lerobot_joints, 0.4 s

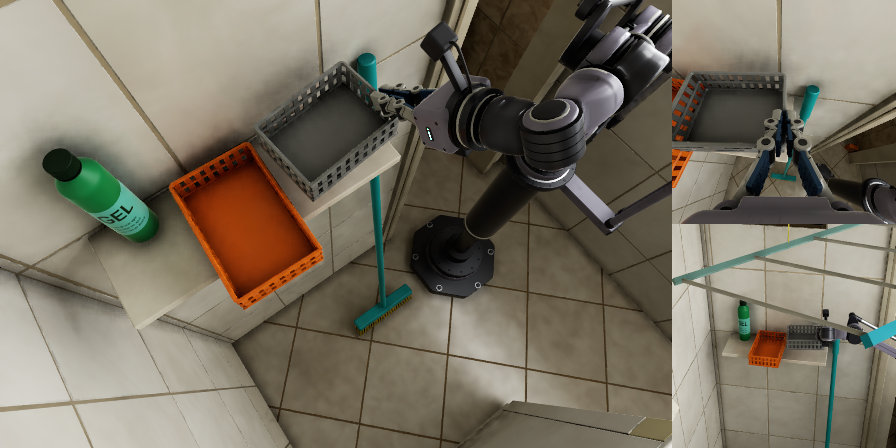R joints -10 16 59 -54 93 91, 446 -117 115, 9 -81 -59, -99 -12 1, 3. Camera 698 131 579, -19 -29 -94, -82 57 -1
{"j1.pos": -9.8, "j2.pos": 15.7, "j3.pos": 59.3, "j4.pos": -54.0, "j5.pos": 93.0, "j6.pos": 91.3, "grip.pos": 3}

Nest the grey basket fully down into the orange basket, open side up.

{"j1.pos": -8.5, "j2.pos": 10.0, "j3.pos": 59.7, "j4.pos": -54.4, "j5.pos": 78.1, "j6.pos": 80.3, "grip.pos": 0}
